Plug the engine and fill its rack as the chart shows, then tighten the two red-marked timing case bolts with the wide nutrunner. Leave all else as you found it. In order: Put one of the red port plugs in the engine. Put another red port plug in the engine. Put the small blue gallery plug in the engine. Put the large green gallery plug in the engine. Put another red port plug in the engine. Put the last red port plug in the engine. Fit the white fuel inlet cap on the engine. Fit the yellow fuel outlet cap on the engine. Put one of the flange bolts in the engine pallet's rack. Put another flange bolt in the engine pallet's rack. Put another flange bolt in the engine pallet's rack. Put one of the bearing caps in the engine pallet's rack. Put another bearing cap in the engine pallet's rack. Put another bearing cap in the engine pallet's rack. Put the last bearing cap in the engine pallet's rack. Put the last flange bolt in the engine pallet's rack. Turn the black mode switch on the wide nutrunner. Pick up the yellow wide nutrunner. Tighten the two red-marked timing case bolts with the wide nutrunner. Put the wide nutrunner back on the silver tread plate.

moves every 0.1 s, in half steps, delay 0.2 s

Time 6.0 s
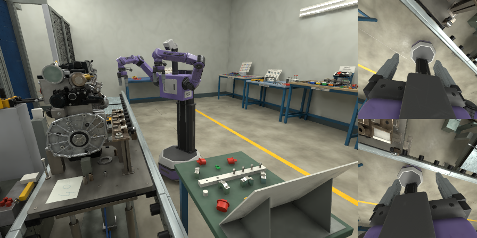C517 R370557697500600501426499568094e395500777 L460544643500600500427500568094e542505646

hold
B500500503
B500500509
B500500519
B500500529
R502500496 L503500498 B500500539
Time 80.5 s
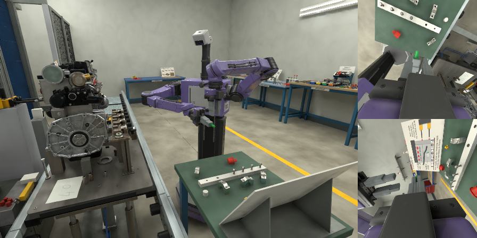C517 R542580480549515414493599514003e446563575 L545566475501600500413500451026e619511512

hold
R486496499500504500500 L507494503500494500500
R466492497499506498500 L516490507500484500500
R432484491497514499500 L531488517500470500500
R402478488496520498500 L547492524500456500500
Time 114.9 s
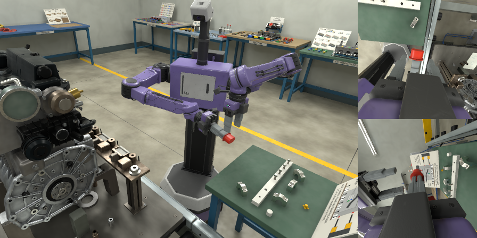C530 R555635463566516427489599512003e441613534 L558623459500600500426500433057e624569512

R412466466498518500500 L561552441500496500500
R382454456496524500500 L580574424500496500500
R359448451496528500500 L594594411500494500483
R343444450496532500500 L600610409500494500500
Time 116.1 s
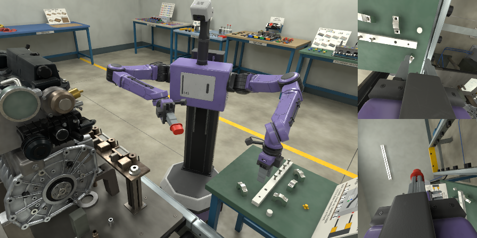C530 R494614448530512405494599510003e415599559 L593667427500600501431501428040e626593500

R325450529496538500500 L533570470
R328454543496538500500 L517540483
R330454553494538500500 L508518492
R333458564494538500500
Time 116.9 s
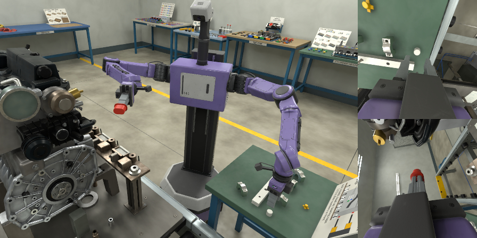C530 R440600461491507401497600507003e403600591 L601684419500600500432500427040e622602496

R353470606496540500500
R355472609496538500500
R355474611496538500500
R355476611496538500500
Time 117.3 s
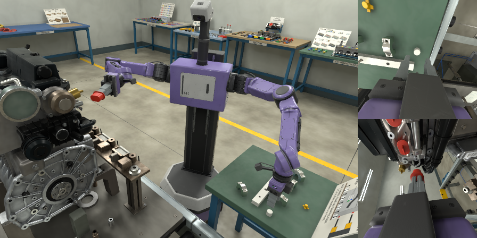C530 R419595474473505404498600505003e402604604 L601684419500600500432500427040e622602496

R353478612496538500500
R351480606496538500500e524542571
R349482600496538500500e523532561
R354486587496536500500
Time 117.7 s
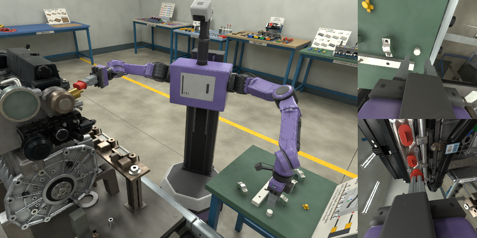C530 R397591491455503411499600503003e404613619 L601684419500600500432500427040e622602496

R367490573496532500500
R397492555496526500500
R426494538498518500500
R457496522
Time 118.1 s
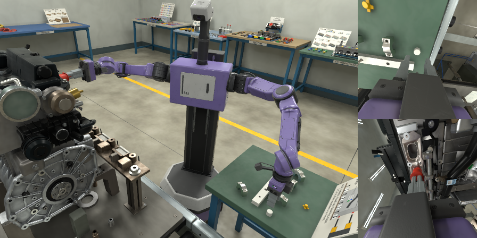C530 R371589506437500422500600501003e408618628 L601684419500600500432500427040e622602496

R479498511500506500500
L500500500
hold
hold
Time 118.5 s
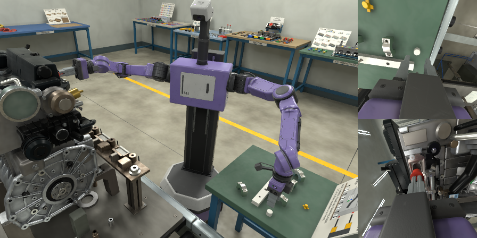C530 R364588510432500426500600500003e408619629 L601684419500600500432500427040e622602496

R492500490 L500516500
R483498483 L500534500
R471498471 L500560502
R464500466 L500574500
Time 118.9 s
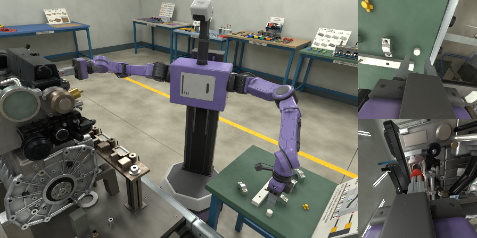C530 R363588509432500427500600500003e408618628 L601686419500600500432500427040e622603496

R466500466 L500576502
R473500471 L500564500
R481500481 L500546502
R487498487 L500532500
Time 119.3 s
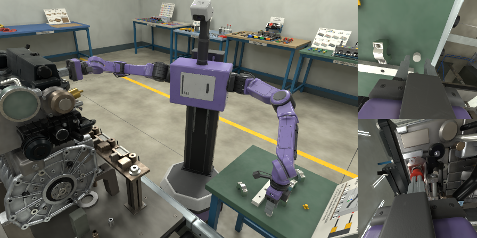C530 R358588504432500427500600500003e406616624 L601696420500600500432500427040e620607495

hold
hold
hold
hold
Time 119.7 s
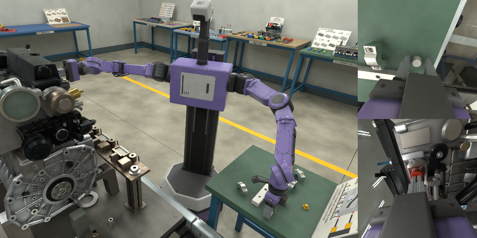C530 R356588502432500427500600500003e405614622 L601701419500600500432500427040e619611494

L500500502500500500460
hold
R500500500
L502500500
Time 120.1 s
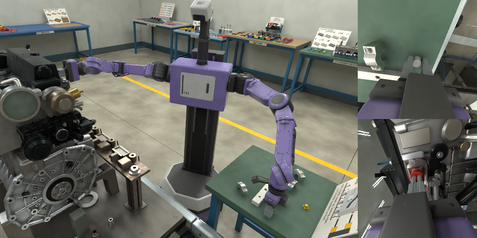C530 R356588502432500427500600500003e405614622 L601701420500600500432500427021e619611494

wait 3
R496500496 L500492500
R492500490 L500482500
R483500483 L500466500
R479500477 L500450500
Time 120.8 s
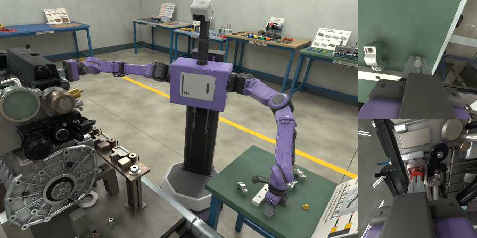C530 R356588502432500427500600500003e405614621 L601700420500600500432500427021e619610494

R479500477 L498438500
R483500481 L498430500
L498428502498500500500
R494498494498500500512 L498424502496502498500
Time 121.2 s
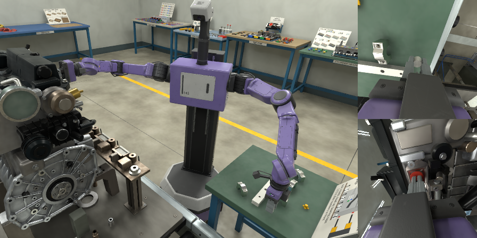C530 R353588499432500427500600500003e404612619 L601693420500600500432500427021e621607495

L492422500490504495500
L488416501486508491500
L484410501477510489500
R500500500 L480406501473512487500
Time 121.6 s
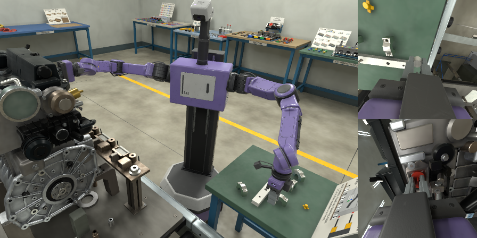C530 R352588498432500427500600500015e404612617 L601681420501600496431498428021e624601497

R504500506 L478404501469514486500
R513502513 L476402501467514484500
R525502527502500500500 L476402503465514484500
R540502536504498500500 L474400505463514484500
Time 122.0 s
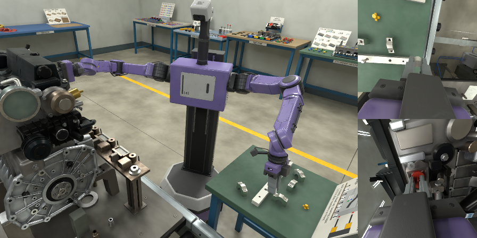C530 R352588498432500427500600499015e404612617 L598666420507598481426493433021e629592502

R554512539510494499500 L474400507463516484500
R568526531516488499500 L474398509463516484500
R577546516530480500500 L473400511463516482500
R584564500540472500500 L473400513461516482500
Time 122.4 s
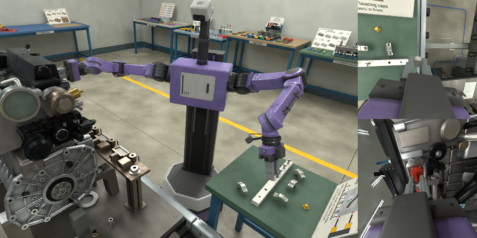C530 R360590504434503425500600504015e406616624 L593649421514590459419487443021e634583510

R588580492552464499500 L471400517461516482500
R589592487558460499514 L471402521459516482500
R592596495562456499500 L469402526459516482500
R594600505564456499509 L469406528459516480500
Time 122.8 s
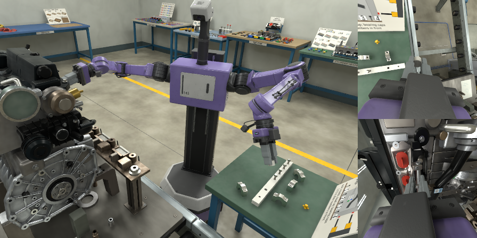C530 R373601504446522418497596527020e408617627 L589633423518578440413484453021e637578516

R595602521566454499500 L468406532459518480500
R596606535568454499500 L468410534459518480500e514482533
R595606549570452498500 L466412534459518482500e519500525
R591606563570452498500 L468416532459516482500e523516515
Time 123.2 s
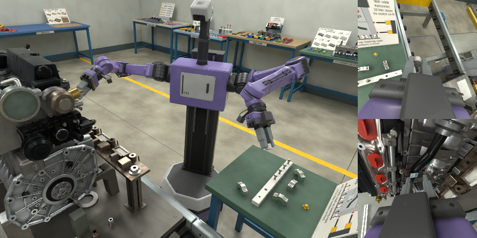C530 R387617506465550421487581557029e408617629 L584618428519560422407484465021e639574522

R586606578572452496500 L467420528459516482500e520522507
R581604588572452496500 L469426524461516484500e518522503
R575604600572452496500 L475440519469512486500e512518499
R568602611572452498500 L481454515477510489500e508514500
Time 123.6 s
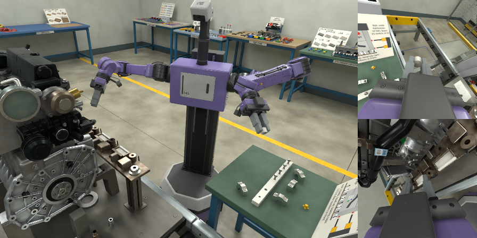C530 R401633517484577438470556578029e409617631 L579605433516540410403487477021e643576524

R560602621572452498500 L488474509486506493500e504510498
R552600626570454498500
R544590622566458499500
R536578610558464499500
